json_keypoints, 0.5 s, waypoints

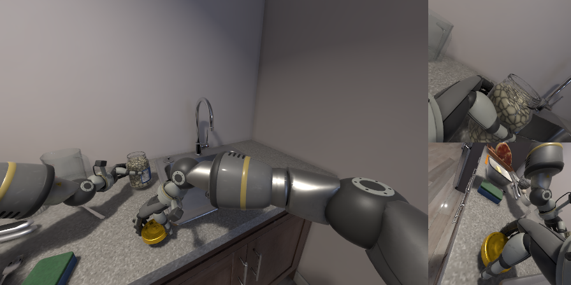R 500 265 36, 0 0 -100, -26 97 0, 68, tips 12 -3 105, 17 77 106, 4 77 106, -11 74 102, -23 75 91. L 678 486 93, 85 -47 -25, -48 -88 3, 77, tips 9 8 103, 16 -83 106, 2 -81 105, -11 -80 102, -23 -80 90. Camera 280 29 394, 90 28 -34, 30 -95 0
{"right": {"points": [499.6, 265.3, 156.0, 510.9, 222.3, 36.2, 488.3, 307.1, 35.8], "thumb": [12.3, -3.5, 105.3], "index": [16.9, 76.5, 105.8], "middle": [3.6, 77.4, 105.6], "ring": [-10.5, 73.7, 102.3], "little": [-23.0, 74.7, 91.5]}, "left": {"points": [576.5, 541.6, 122.9, 655.3, 442.9, 94.3, 701.4, 528.3, 91.5], "thumb": [8.7, 7.5, 103.2], "index": [15.9, -83.2, 106.0], "middle": [2.5, -81.2, 105.5], "ring": [-11.5, -80.0, 102.3], "little": [-23.2, -80.0, 89.8]}}

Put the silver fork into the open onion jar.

{"right": {"points": [497.4, 264.6, 132.0, 509.0, 222.0, 12.2, 486.4, 306.3, 11.8], "thumb": [12.3, -4.4, 105.3], "index": [16.9, 77.6, 105.8], "middle": [3.5, 78.4, 105.6], "ring": [-10.5, 74.7, 102.3]}, "left": {"points": [622.9, 571.0, 127.8, 724.0, 499.9, 99.2, 745.6, 579.8, 96.6], "thumb": [16.1, -29.6, 103.2], "index": [16.1, -65.3, 108.0], "middle": [3.7, -67.9, 104.4], "ring": [-11.0, -73.6, 103.3], "little": [-23.3, -80.0, 89.9]}}
